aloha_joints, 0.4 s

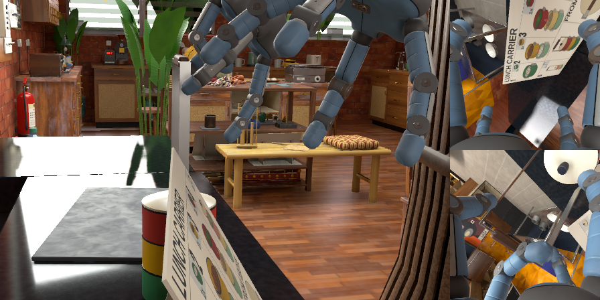R joints -24 62 -89 84 14 -96 8, 540 397 348, 74 11 -67, -15 99 0, 124, tips 0 -70 179, 109 0 179, 1 74 180, 26 0 113. L joints 106 108 -136 127 14 -30 136, 413 702 355, 54 29 -79, -27 -83 -49, 195, tips 0 110 179, 110 0 179, 0 -110 179, -110 0 179. Torso joints 602. Camera 509 1239 404, -3 -98 -19, -100 3 2
[1.856, 1.888, -2.369, 2.215, 0.244, -0.532, 2.381, 1.00, 0.000, 0.110, 0.179, 0.110, 0.000, 0.179, 0.000, -0.110, 0.179, -0.110, 0.000, 0.179, -0.420, 1.081, -1.548, 1.471, 0.248, -1.676, 0.137, 0.63, 0.000, -0.070, 0.179, 0.109, 0.000, 0.179, 0.001, 0.074, 0.180, 0.026, 0.000, 0.113, 0.602]

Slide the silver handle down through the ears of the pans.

[1.856, 1.888, -2.369, 2.215, 0.244, -0.532, 2.381, 1.00, 0.000, 0.110, 0.179, 0.110, 0.000, 0.179, 0.000, -0.110, 0.179, -0.110, 0.000, 0.179, -0.411, 1.054, -1.563, 1.456, 0.222, -1.638, 0.147, 0.56, 0.000, -0.052, 0.176, 0.109, 0.000, 0.179, 0.000, 0.051, 0.177, 0.026, 0.000, 0.113, 0.602]
